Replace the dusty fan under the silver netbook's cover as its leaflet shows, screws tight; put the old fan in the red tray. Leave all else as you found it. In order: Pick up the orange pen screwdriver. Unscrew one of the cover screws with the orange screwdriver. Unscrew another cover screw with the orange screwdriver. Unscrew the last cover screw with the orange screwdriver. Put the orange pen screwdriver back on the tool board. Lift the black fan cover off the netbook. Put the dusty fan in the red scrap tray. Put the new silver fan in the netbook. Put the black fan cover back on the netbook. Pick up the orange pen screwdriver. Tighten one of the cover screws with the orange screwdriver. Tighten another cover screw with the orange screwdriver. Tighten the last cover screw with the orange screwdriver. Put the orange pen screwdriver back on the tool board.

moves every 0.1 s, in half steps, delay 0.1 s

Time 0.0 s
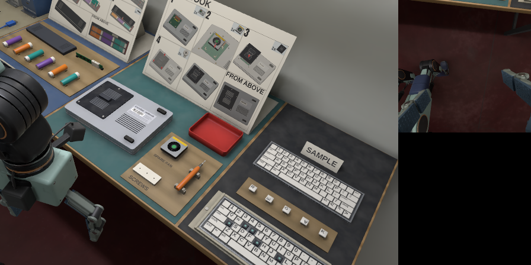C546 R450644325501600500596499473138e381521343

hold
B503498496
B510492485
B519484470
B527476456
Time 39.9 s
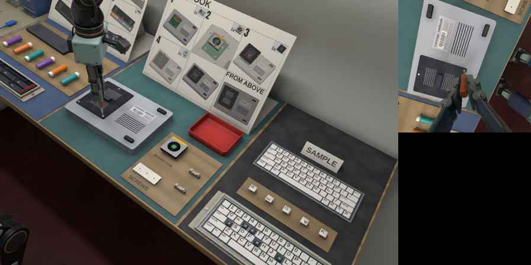C546 R447655426499600500486500401011e396524390

R501500501499616499500
R503502503500616500500
R503500503500616500500
R503500500499618499500
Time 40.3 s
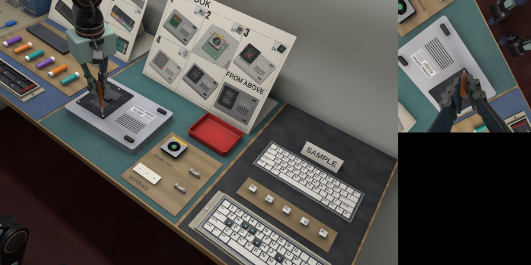C546 R447655427500600501414500449011e389527396

R503500500499616499500
R503500500499608499500
R503500500500568500500
R500502500500522500500
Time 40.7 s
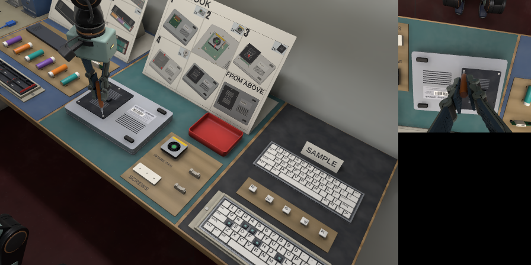C546 R448655427501600500406501533011e382532402

hold
R500500500500500500500
hold
R500502500
R500506500
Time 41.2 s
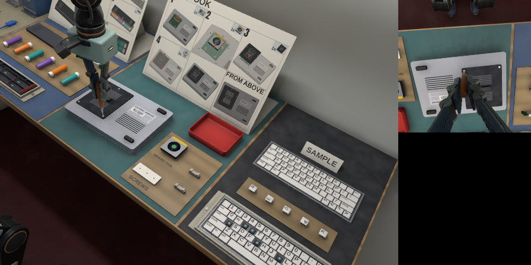C546 R448655427500600500409500543011e381533403

R500510500
R500512500500492500500
R499508499500450500500e509496495
R497506500500406500500
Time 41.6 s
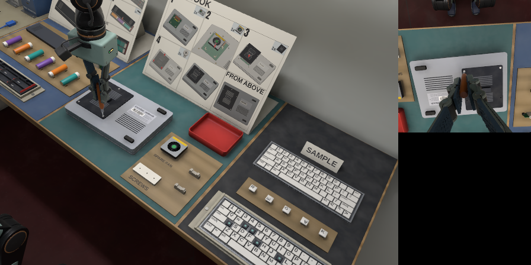C546 R448657427500600500408500540011e382533404

R497506500500386500500
R496506498500380500500
R497506497501382501500
R497506497500382503500
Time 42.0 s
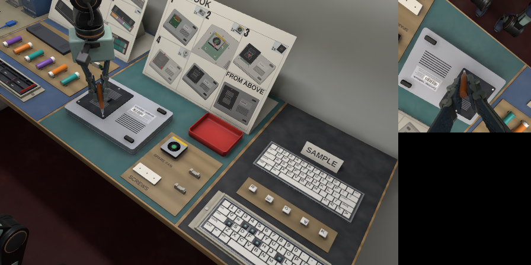C546 R447657427501600500407501464011e387529398

R497506497500380503500
R499506496500380500500
R499506496501380501500
R500506497500380503500
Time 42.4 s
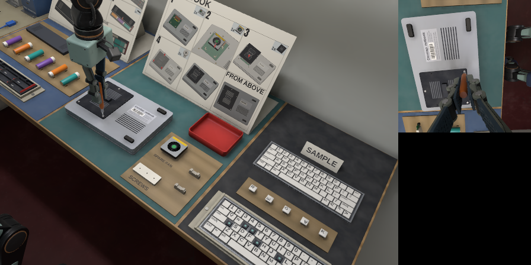C546 R447657426501600500459500409011e394525392

R500506497499382501500
R500506497500382500500
R503506497501382501500
R503506497500380503500
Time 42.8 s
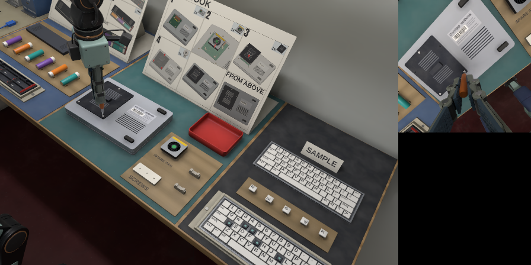C546 R447657426501600500555500417011e401523386

R504506499501380501500
R503506500500380500500e525500485
R503506500500382500500
R503506500500380500500
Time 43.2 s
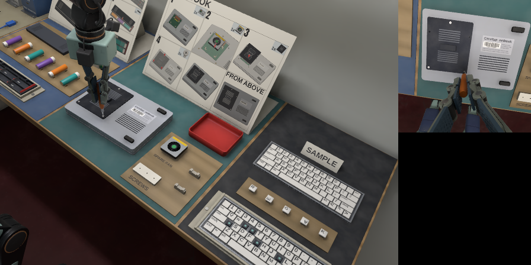C546 R448657425500600500598500479011e407522382

R503506500501382501500
R503506500501380501500
R503506503500380500500
R503506503500382500500
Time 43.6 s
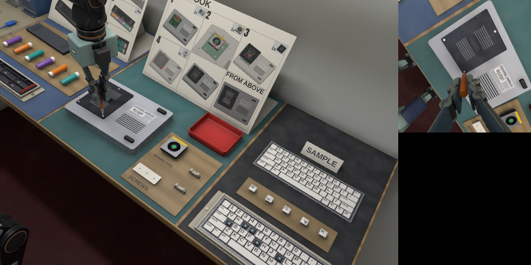C546 R448656426500600500569500572011e413522378

R501506504500380500500
R500506503501380501500e525506485
R500506503501380501500
R500504503501388501500
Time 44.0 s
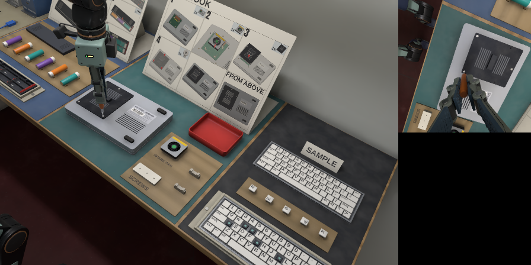C546 R448657426500600500488501599011e418523374

R499496501500428500500
R500486500500482500500
R501486499500546500500
R503494497500594500500
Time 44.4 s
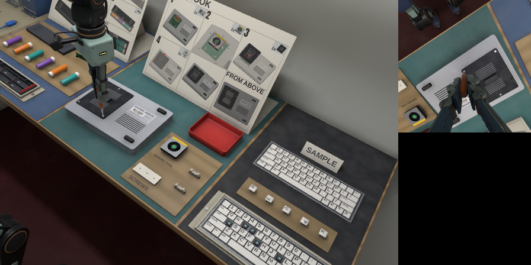C546 R448655427501600500440501580011e421523371

R500500497500614500500
R499500499499616499500
R500500497499616499500
R500500497499616499500
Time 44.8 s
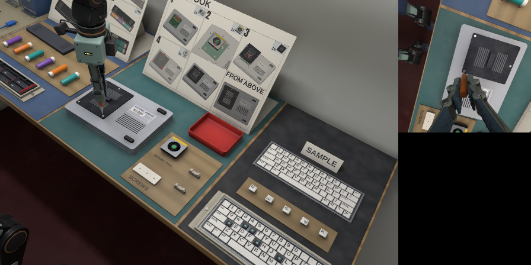C546 R448655426500600500515500599011e416522374

R497500497499618499500
R496500498499616499500
R496500498500618500500
R497502497500618500500
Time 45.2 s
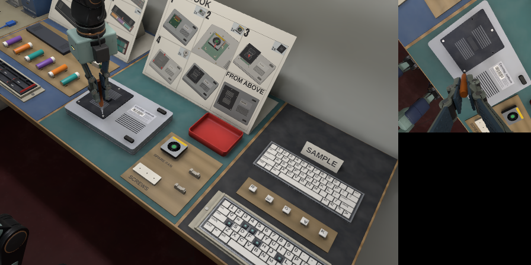C546 R448655426500600499586500551011e411522378

R497502500500618500500e471502522
R496502501499618499500
R496500501499616499500
R499500501499616499500
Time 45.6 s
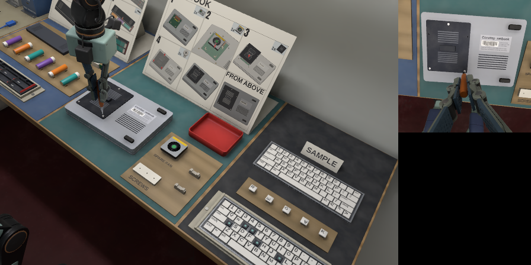C546 R447655426500600500593500464011e405522382

R499500501500618500500
R500500503500616500500
R500500503499616499500
R500500503499616499500
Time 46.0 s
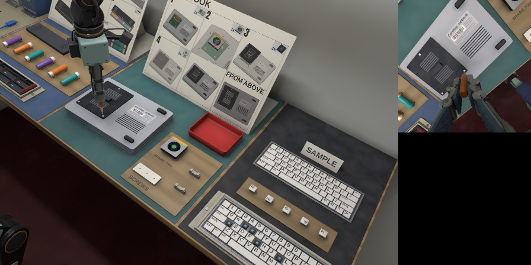C546 R447655426499600500530500405011e400523386

R500502503500618497500
R500500503501618499500
R501500501500618500500e466514531
R503500503500616500500
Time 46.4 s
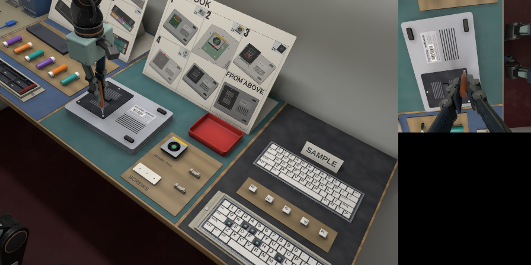C546 R447655426500600501445501417011e393524391

R503502503499618499500
R503502500499618499500
R503500500499618499500
R503500500499608499500
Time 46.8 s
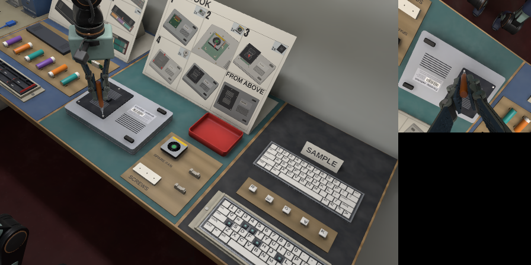C546 R448655427501600500400501491011e386529398

R503500500500566500500
R503500500500522500500
R500500500500504500500
hold
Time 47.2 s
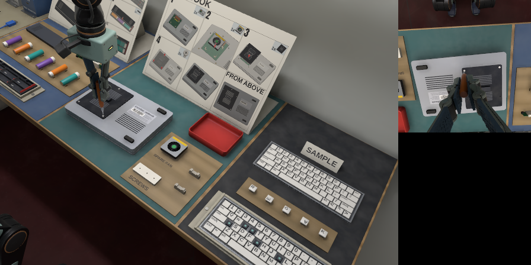C546 R448655427501600500409501542011e382532402

hold
R500504500
R500508500
R500510500
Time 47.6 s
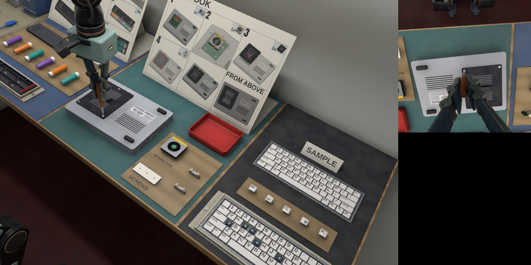C546 R448655427501600500409501542011e382532402

R499510499500492500500
R497508500500454500500
R497508500499414501500
R497508500500394503500
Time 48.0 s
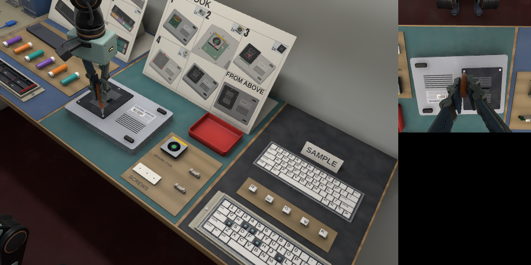C546 R448656427501600500404501529011e384531402

R496508498500388503500
R497508497501388501500
R497508497501390501500
R497508497500388503500
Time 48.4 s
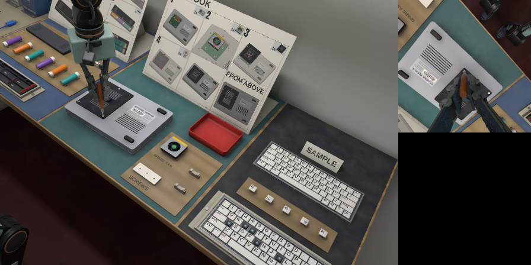C546 R447656427501600500413501450011e390527396

R497508497499388501500
R499508496501388501500
R499506496501390501500
R500506497500390503500
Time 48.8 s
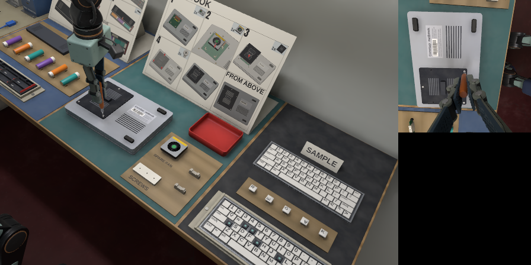C546 R447656426501600500480500402011e396524390

R500506497499390501500
R502506496500390500500
R503506497501388501500e523498484
R503506497500388503500
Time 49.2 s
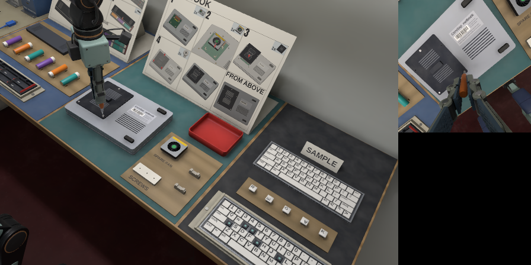C546 R447656426501600500558500418011e402522385

R503506500500388500500
R503506500500388500500
R503506500501388501500
R503506500501390501500
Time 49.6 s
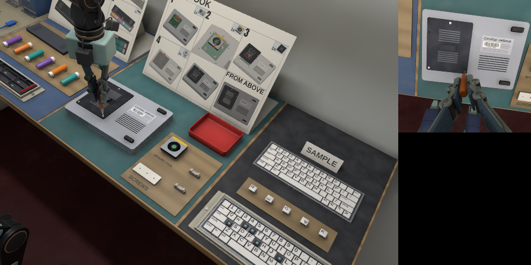C546 R447656426500600500599500489011e407522381

R503504500501388501500
R503504500500388500500
R501504501500390500500
R501504501500390500500
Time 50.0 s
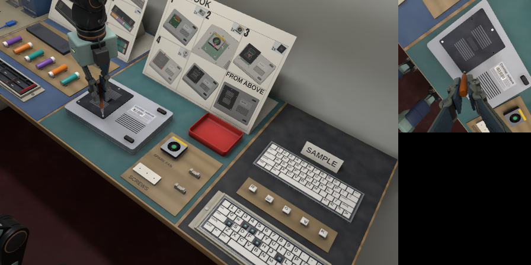C546 R448656426500600500575500567011e413522377

R503504503500388500500
R503504503501388501500
R500504503501392501500
R501502501501410501500
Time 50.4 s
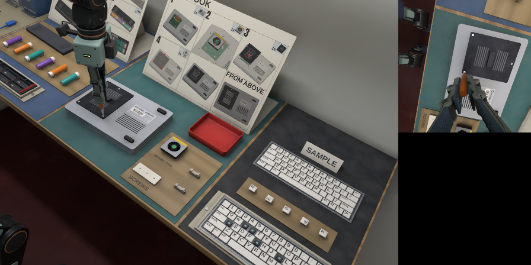C546 R448656426500600499501501600011e419523373

R500500500500428500500
R501498499500448500500
R500496497500464500500
R500492497501480501500
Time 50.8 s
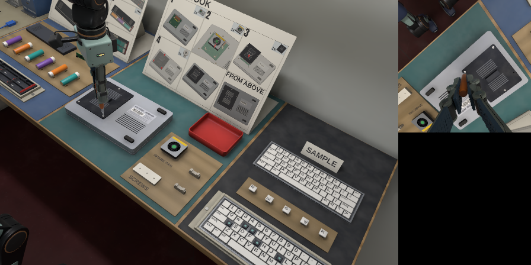C546 R448656426500600499448501585011e422524370

R500490500500488500500
R500492500
hold
hold
